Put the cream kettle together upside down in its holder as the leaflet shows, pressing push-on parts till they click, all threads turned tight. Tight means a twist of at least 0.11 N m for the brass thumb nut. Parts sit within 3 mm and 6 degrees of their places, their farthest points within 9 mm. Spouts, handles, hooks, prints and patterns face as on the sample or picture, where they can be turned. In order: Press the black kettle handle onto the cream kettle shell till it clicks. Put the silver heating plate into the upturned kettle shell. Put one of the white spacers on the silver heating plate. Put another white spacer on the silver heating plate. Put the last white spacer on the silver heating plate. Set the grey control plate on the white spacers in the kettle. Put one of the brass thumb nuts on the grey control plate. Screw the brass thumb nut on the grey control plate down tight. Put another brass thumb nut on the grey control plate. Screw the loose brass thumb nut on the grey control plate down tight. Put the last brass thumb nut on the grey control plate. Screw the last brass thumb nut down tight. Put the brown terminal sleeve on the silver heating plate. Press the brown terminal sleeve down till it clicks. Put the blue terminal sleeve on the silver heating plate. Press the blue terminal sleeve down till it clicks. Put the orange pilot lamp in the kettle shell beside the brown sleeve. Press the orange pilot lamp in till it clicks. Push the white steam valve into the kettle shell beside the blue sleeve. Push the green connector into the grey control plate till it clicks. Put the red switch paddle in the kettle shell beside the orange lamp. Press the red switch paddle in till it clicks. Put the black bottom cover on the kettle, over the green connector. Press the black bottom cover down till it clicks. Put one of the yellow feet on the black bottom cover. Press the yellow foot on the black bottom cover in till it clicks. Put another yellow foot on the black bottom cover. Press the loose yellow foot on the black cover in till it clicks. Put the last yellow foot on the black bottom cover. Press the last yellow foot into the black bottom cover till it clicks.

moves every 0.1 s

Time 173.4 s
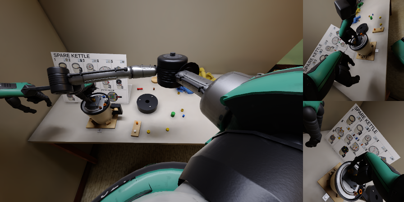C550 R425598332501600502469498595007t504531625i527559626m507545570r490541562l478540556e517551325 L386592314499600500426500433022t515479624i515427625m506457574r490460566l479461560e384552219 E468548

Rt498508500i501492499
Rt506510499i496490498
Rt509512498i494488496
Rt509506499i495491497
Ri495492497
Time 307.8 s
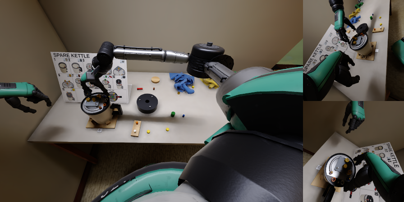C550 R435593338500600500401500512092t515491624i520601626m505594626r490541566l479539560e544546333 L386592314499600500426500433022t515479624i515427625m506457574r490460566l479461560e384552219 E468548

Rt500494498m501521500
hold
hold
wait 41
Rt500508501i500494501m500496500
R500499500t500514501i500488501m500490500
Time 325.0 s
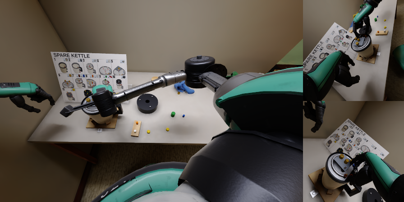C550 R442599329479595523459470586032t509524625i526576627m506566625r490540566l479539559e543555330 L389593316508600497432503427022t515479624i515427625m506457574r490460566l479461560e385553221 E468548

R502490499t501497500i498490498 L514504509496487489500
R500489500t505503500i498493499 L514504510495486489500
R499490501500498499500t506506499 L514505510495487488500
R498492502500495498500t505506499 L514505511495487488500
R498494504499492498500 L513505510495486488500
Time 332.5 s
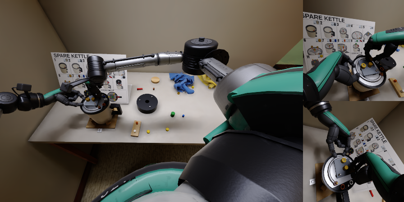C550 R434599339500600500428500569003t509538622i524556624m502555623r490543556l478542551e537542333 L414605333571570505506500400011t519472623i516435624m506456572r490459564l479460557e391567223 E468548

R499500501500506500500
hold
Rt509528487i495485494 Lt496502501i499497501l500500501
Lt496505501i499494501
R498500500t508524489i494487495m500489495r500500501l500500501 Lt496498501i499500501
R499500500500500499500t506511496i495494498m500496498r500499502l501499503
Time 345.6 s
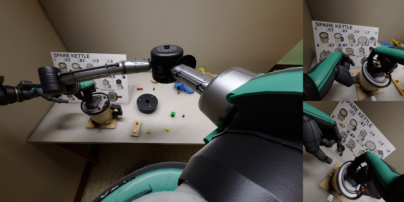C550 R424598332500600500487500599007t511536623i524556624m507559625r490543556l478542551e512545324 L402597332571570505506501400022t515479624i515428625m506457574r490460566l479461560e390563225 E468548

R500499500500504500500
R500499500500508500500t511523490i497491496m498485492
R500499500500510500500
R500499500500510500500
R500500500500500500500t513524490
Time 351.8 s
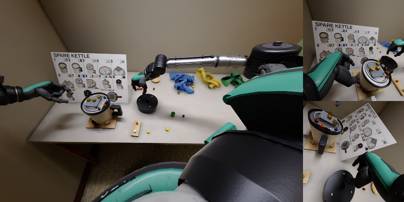C550 R487608358499600500413499549026t515519624i515575625m507544574r490540566l479539559e585540322 L402597332571570505506501400022t515479624i515428625m506457574r490460566l479461560e390563225 E468548

R551515522500484500500
R551515521500484500500
R551515521500484500500
R551515521500484500500
R551515521500484500500
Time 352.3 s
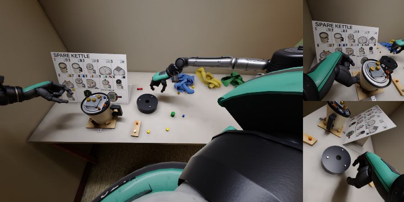C550 R513616369499600500403499524026t515519624i515575625m507544574r490540566l479539559e596538314 L402597332571570505506501400022t515479624i515428625m506457574r490460566l479461560e390563225 E468548

R551514521500484500500
R550515521500483500500
R549515521500483500500
R546514519500485500500e489505510
R543512518500486500500e487506510
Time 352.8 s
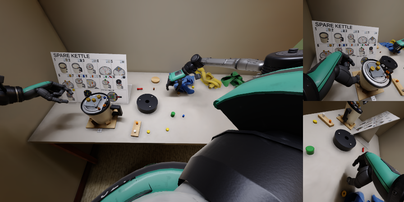C550 R538624380498600499400498496026t515519624i515575625m507544574r490540566l479539559e594541315 L402597332571570505506501400022t515479624i515428625m506457574r490460566l479461560e390563225 E468548

R536509516501488499500
R531510512501490499500
R523507509500493499500
R517505507500495500500
R509502504
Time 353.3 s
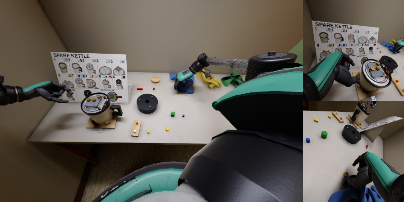C550 R551627386498600500402498482026t515519624i515575625m507544574r490540566l479539559e588545319 L402597332571570505506501400022t515479624i515428625m506457574r490460566l479461560e390563225 E468548

hold
R501500500500500499500
hold
R500501500t500503500i500498500
R500509499t500505500i500496500
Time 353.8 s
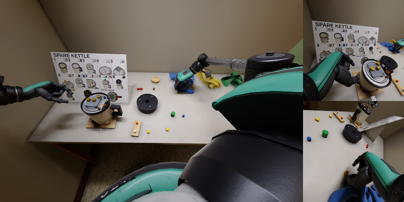C550 R552628386499600500402499482024t515520624i515574625m507544574r490540566l479539559e587546320 L402597332571570505506501400022t515479624i515428625m506457574r490460566l479461560e390563225 E468548

R500517499501500499500i500496500
R500520499t500504500i500496500
R500518499t500503500i500496500
R501514499t500503500i500496500
R500509500t500503500i500496500
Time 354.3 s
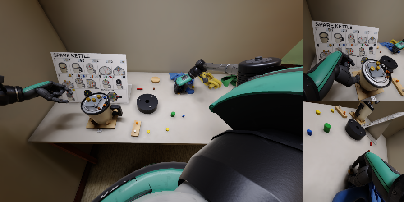C550 R552637385500600500402500482015t516526624i515568625m507544574r490540566l479539559e584550321 L402597332571570505506501400022t515479624i515428625m506457574r490460566l479461560e390563225 E468548

Rt500504500i500496500
Ri500496500
Rt500504500i500496500
Rt499504500i500495500
Rt499504500i500495500
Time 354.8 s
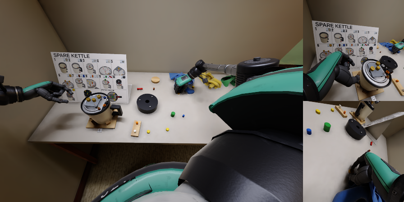C550 R552637385500600500402500482007t515531624i515563626m507544574r490540566l479539559e584550321 L402597332571570505506501400022t515479624i515428625m506457574r490460566l479461560e390563225 E468548

Rt499504500i500495500
Rt500501499i500497499
Rt501505498i501494498m500500499r500500498l500500499
Rt502510497i502490497m500500497r500500497l500500497
Rr500500497
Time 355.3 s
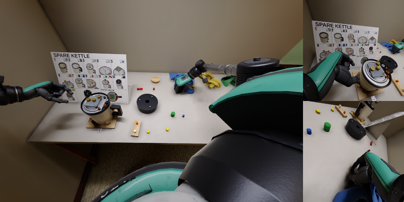C550 R552637385500600500402500482005t515533624i516560625m507544572r490540564l479539558e584550321 L402597332571570505506501400022t515479624i515428625m506457574r490460566l479461560e390563225 E468548

R500499500m500500497r500500497l501500497
R499494499i501491497m500500497r500500497
R496488497500499499500m500500497r500500497l501501498
R489482494500498499500m500500497r500500497l500500498
R481478490500498500500
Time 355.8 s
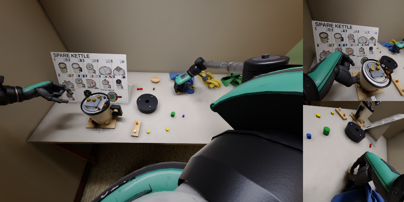C550 R549632384501600500402501480005t515533624i516560625m507544567r490540560l479540554e586548320 L402597332571570505506501400022t515479624i515428625m506457574r490460566l479461560e390563225 E468548

R472473486500497500500m500500497r500501497l500500498
R465471483500496500500
R461469482499495501500m500500497r500501498l500501498e507485497
R460469481499495501500
R460468481500495500500
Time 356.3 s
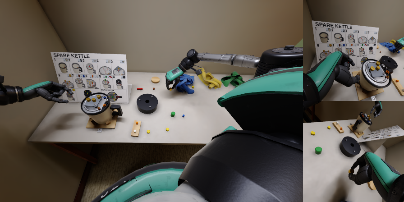C550 R530617375501600500404501473005t515533624i516560625m507544564r490541557l479541552e592540317 L402597332571570505506501400022t515479624i515428625m506457574r490460566l479461560e390563225 E468548

R461469480500495500500m500501499r500501499l500501499
R461468481499495500500
R460468481499495501500
R460469481500495500500r499502499
R460470481500495500500
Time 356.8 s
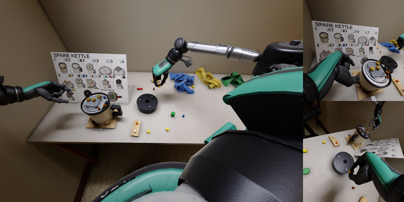C550 R510601364501600501407501464005t515533624i516560625m507545563r490542556l478542551e590538319 L402597332571570505506501400022t515479624i515428625m506457574r490460566l479461560e390563225 E468548

R458473479499495500500
R457476479499495501500e482495513
R455484478500494501500e479495514
R453491477500494501500
R452497475500494500500
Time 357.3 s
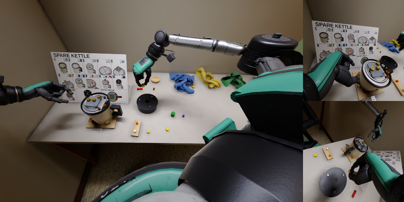C550 R487592353501600500411501455005t515533624i516560625m507545563r490543556l478542551e581536325 L402597332571570505506501400022t515479624i515428625m506457574r490460566l479461560e390563225 E468548

R452499476500494500500
R452500476500494500500
R452500476500494501500e463500513
R452500476500494501500
R452500476500494501500
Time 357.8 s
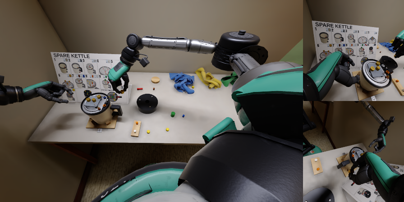C550 R462592340501600500416501445005t515533624i516560625m507545563r490543556l478542551e562537332 L402597332571570505506501400022t515479624i515428625m506457574r490460566l479461560e390563225 E468548

R452502476500494500500
R453503476500494501500e458502504
R458504478500495501500e460501502
R464504482500496501500e466503499
R471504485500497500500e471503498
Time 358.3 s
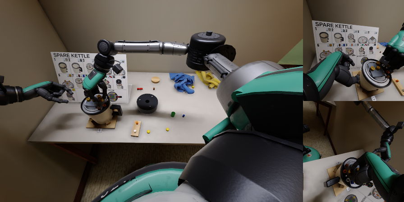C550 R441594329501600500422500438005t515533624i516560625m507545563r490543556l478542551e541539334 L402597332571570505506501400022t515479624i515428625m506457574r490460566l479461560e390563225 E468548

R477503488500497501500
R484503491
R489501495501499501500
R495501498
hold
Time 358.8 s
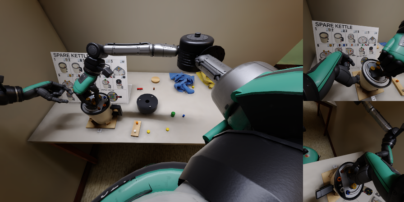C550 R434595326500600501423500436005t515533624i516560625m507545563r490543556l478542551e533540333 L402596332571570505506501400022t515479624i515428625m506457574r490460566l479461560e390563225 E468548

hold
hold
R501499500t503510497
R501500500
R501502500
R501504500
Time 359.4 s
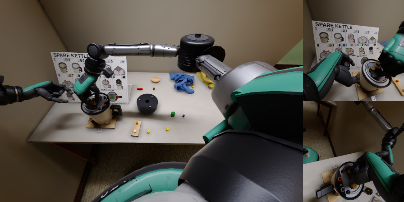C550 R434596326500600500423500436005t516533624i516560625m507545563r490543556l478542551e533540333 L402596332571570505506501400022t515479624i515428625m506457574r490460566l479461560e390563225 E468548

R501505500
R500505500
R500505499
R500504499t500509497
hold
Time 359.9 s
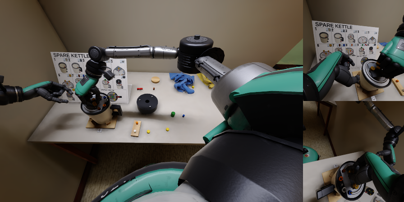C550 R434598326500600500423500436005t516533624i516560625m507545563r490543556l478542551e533541332 L402596332571570505506501400022t515479624i515428625m506457574r490460566l479461560e390563225 E468548

R501502500
hold
hold
R500500500
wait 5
Rt500506498i501494498m500500501r500500501l500500501
Rt500496500i500504500m500500502r500499502
Rt499495500i501505500m500500503r500499502l500499502
Rt495497500i505503500r500499502l501499502
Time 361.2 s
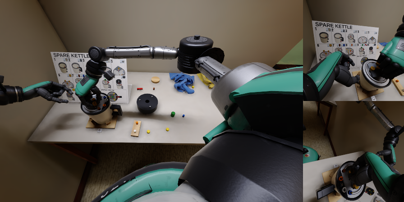C550 R435598326500600500423500436010t515529624i516564625m507545565r490542558l478541552e533541332 L402596332571570505506501400022t515479624i515428625m506457574r490460566l479461560e390563225 E468548

Rt490501500i509499500m500500502r500500502l501499502
Rt488505500i511495500m500500502r500500502
Rt491506500i508494500l500500501
Rt498508499i502493499m500500502r500500501l500500501
Rt505510499i496490498r500500501
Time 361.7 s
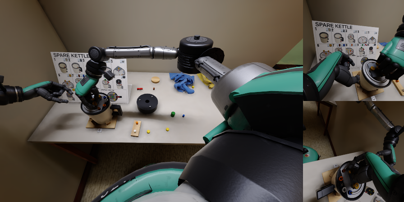C550 R434598326500600500423500436000t503536623i528557625m507545568r490542560l478540555e533541332 L402596332571570505506501400022t515479624i515428625m506457574r490460566l479461560e390563225 E468548

Rt509511499i494489497
Rt510507500i496492498l501500501
Rt509507499i496493497r500500501
Rt509507498m500500501
Rt510507497i496493496
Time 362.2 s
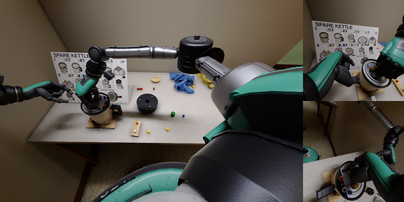C550 R434598326500600500423500436000t507536624i524557625m507545569r490542561l479540556e533541332 L402596332571570505506501400022t515479624i515428625m506457574r490460566l479461560e390563225 E468548

Rt511508497i496492496
Ri495491497
Rt511510497
Ri497490496
Ri499489496
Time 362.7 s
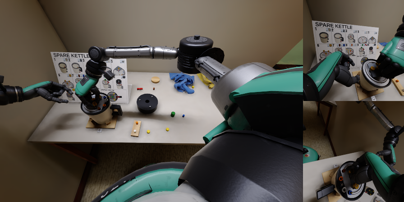C550 R434598326500600500423500436005t514533624i517560625m507545570r490542561l479540556e533541332 L402596332571570505506501400022t515479624i515428625m506457574r490460566l479461560e390563225 E468548

Rt504499499i498501499
Rt503496499i499504500
Rt502496499i499505500
Rt497497500i502503500
Rt491500500i507500500
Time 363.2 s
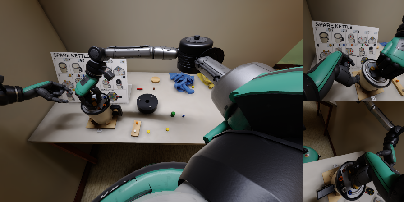C550 R434598326500600500423500436011t515529624i517564625m507545570r490542561l479540556e533541332 L402596332571570505506501400022t515479624i515428625m506457574r490460566l479461560e390563225 E468548

Rt487504500i511496500
Rt488506500i511494500
Rt495507500i506493499
Rt503509499i499491498
Rt508511498i495489497
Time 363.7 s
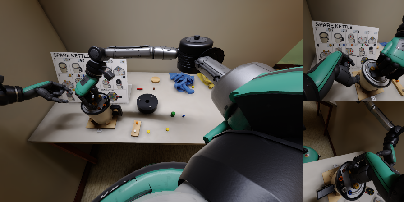C550 R434598326500600500423500436000t505537623i527555624m507545570r490542561l479540556e533541332 L402596332571570505506501400022t515479624i515428625m506457574r490460566l479461560e390563225 E468548

Rt510507499i495492498
hold
Ri496493497
Rt509507498i495493497
Rt510508497
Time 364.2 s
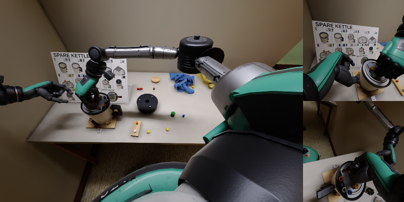C550 R434598326500600500423500436001t507535624i523557625m507545570r490542561l479540556e533541332 L402596332571570505506501400022t515479624i515428625m506457574r490460566l479461560e390563225 E468548

Rt510508497i495492496
Rt511510496i496491496
Ri496490496
hold
Rt505500500i498501500
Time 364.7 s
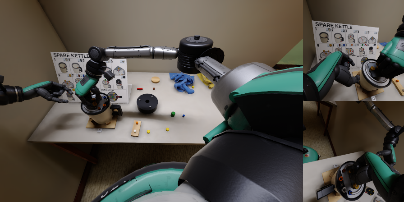C550 R434598326500600500423500436005t514533624i516560625m507545570r490542561l479540556e533541332 L402596332571570505506501400022t515479624i515428625m506457574r490460566l479461560e390563225 E468548

Rt503498500i499503500
Rt502496500i499505500
Rt499497500i500504500
Rt494498500i505502500
Rt489502500i511498500
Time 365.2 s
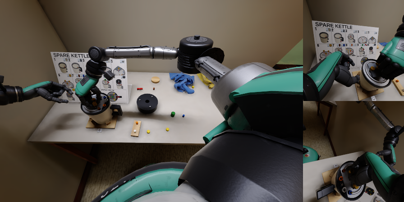C550 R434598326500600500423500436011t513529624i518565625m507545570r490542561l479540556e533541332 L402596332571570505506501400022t515479624i515428625m506457574r490460566l479461560e390563225 E468548

Rt487505500i512494500
Rt492507500i508493500
Rt499508499i501492499
Rt506511498i496490497
Rt508511498i494489496
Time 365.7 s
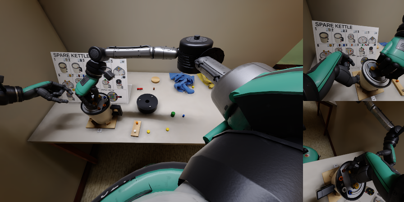C550 R434598326500600501423500436000t505537623i527556625m507545570r490542561l479540556e533541332 L402596332571570505506501400022t515479624i515428625m506457574r490460566l479461560e390563225 E468548

Rt509507499i495492497
Ri496493498
Rt509507498i496493497
Rt510507498
Rt511508497i496492496
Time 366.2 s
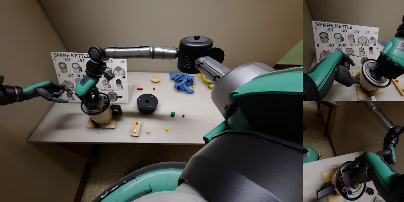C550 R434598326500600500423500436001t508535624i523558625m507545570r490542561l479540556e533541332 L402596332571570505506501400022t515479624i515428625m506457574r490460566l479461560e390563225 E468548

Ri496491497
Rt510510496i495491496
Rt510511496
Ri499489496
Rt504499500i499501500
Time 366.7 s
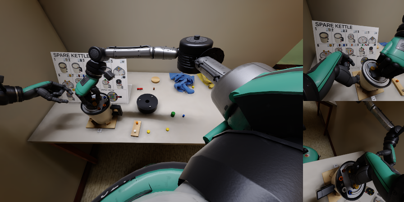C550 R434598326500600500423500436005t516533624i516560625m507545570r490542561l479540556e533541332 L402596332571570505506501400022t515479624i515428625m506457574r490460566l479461560e390563225 E468548

Rt502496500i499504500
Rt500496500i499505500
Rt496497500i503503500
Rt490500500i508500500
Rt487504500i512496500
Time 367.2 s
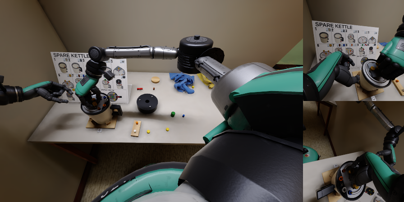C550 R434598326500600500423500436011t510529624i521564625m507545570r490542561l479540556e533541332 L402596332571570505506501400022t515479624i515428625m506457574r490460566l479461560e390563225 E468548

Rt489506500i511494500
Rt496508499i504493499
Rt504510499i497490498
Rt509511498i494488497
Rt510507499i496492498
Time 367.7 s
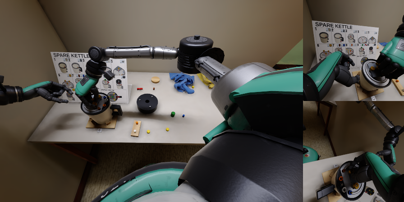C550 R434598326500600500423500436000t505537624i526556625m507545570r490542561l479540556e533541332 L402596332571570505506501400022t515479624i515428625m506457574r490460566l479461560e390563225 E468548

Ri496493498
Ri496493497
Rt509507498i495493497
Rt510508497i495492496
Rt511509497
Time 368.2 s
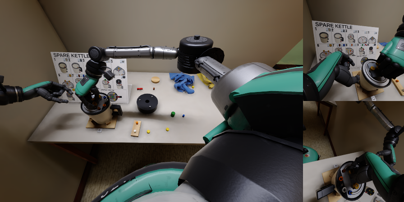C550 R434598326500600500423500436002t508534624i521558625m507545570r490542561l479540556e533541332 L402596332571570505506501400022t515479624i515428625m506457574r490460566l479461560e390563225 E468548

Rt511510496i496491496
Rt510511496
hold
Rt504500500i498501500
Rt503497500i499503500
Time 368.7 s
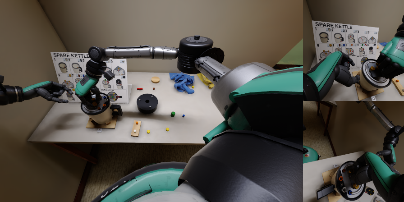C550 R434598326500600500423500436006t516532624i516561625m507545570r490542561l479540556e533541332 L402596332571570505506501400022t515479624i515428625m506457574r490460566l479461560e390563225 E468548

Rt502496500i499505500
Rt499497500i501503500
Rt492499500i506501500
Rt488503500i511497500
Rt487506500i511495500
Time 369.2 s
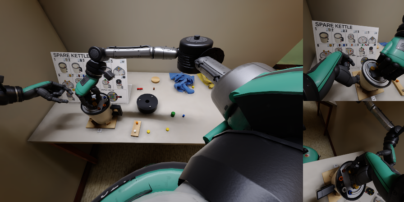C550 R434598326500600500423500436009t507530624i524563626m507545570r490542561l479540556e533541332 L402596332571570505506501400022t515479624i515428625m506457574r490460566l479461560e390563225 E468548

Rt493507499i506494499
Rt501508499i500492498
Rt507510498i495489497
Rt509510498i495489497
Rt509507499i496493498
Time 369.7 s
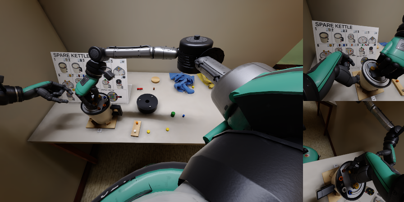C550 R434598326500600500423500436000t505537623i525556625m507545570r490542561l479540556e533541332 L402596332571570505506501400022t515479624i515428625m506457574r490460566l479461560e390563225 E468548

hold
Rt509507498i496493497
Rt510507498i496493497
Rt511508497i495492496
Rt511509497i495491497
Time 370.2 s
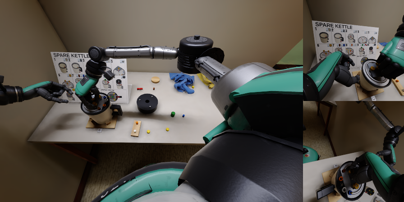C550 R434598326500600500423500436003t509534624i520559625m507545570r490542561l479540556e533541332 L402596332571570505506501400022t515479624i515428625m506457574r490460566l479461560e390563225 E468548

Rt511510496
hold
Ri500489496
Rt503498500i498502500
Rt502496500i498505500
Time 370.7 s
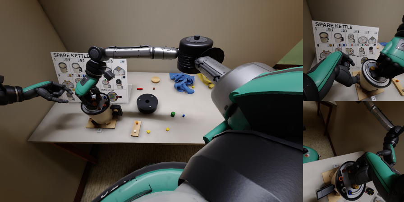C550 R434598326500600500423500436007t516532624i516561626m507545570r490542561l479540556e533541332 L402596332571570505506501400022t515479624i515428625m506457574r490460566l479461560e390563225 E468548

Rt500496500
Rt495498500i504503500
Rt490501500i510499500
Rt487505500i513495500
Rt490507500i509494499
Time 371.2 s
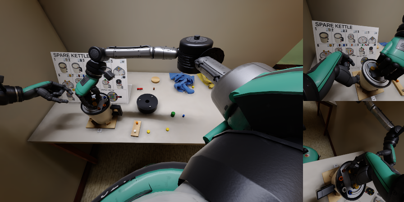C550 R434598326500600500423500436007t505532624i527561626m507545570r490542561l479540556e533541332 L402596332571570505506501400022t515479624i515428625m506457574r490460566l479461560e390563225 E468548

Rt497508499i502492498
Rt505510499i496490498
Rt509511498i494489497
Rt510507499i496492498
Ri496493497
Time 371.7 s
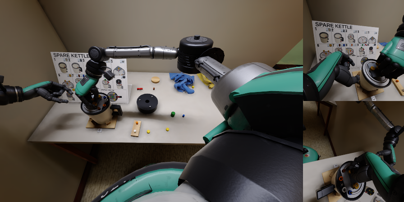C550 R434598326500600500423500436000t506537624i525556625m507545570r490542561l479540556e533541332 L402596332571570505506501400022t515479624i515428625m506457574r490460566l479461560e390563225 E468548

Rt509507498
Rt510507498i496493497
Rt510508497i495492496
Rt511508497
Rt511510496i496491496
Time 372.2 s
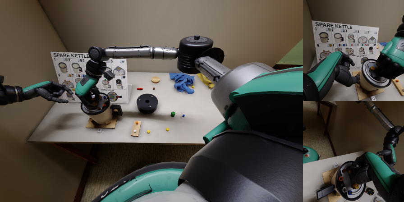C550 R434598326500600500423500436004t510534624i520559625m507545570r490542561l479540556e533541332 L402596332571570505506501400022t515479624i515428625m506457574r490460566l479461560e390563225 E468548

Ri497490496
Rt508512496
Rt504500500i498501500
Rt503497500i499504500
Rt502496500i500505500
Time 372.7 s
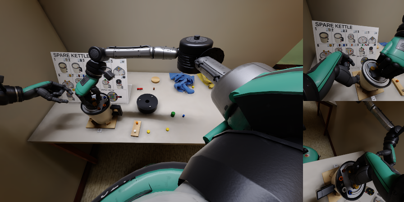C550 R434598326500600500423500436008t517531624i515562625m507545570r490542561l479540556e533541332 L402596332571570505506501400022t515479624i515428625m506457574r490460566l479461560e390563225 E468548

Rt497497500i502503500
Rt491499500i507500500
Rt487503500i511496500
Rt488506500i511494500
Rt495507499i506494499
